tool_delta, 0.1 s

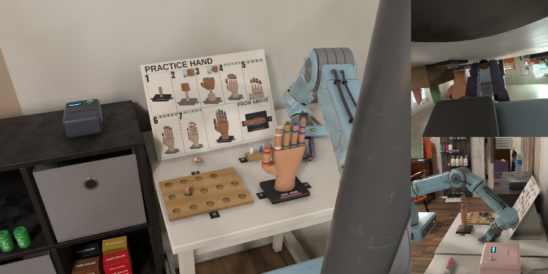R 291 592 874, 3 65 -76, 100 1 4, 15. Base. Camera 608, -2 51 86, 100 3 0

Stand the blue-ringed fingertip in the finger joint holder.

R500500500500500500490 B500500500
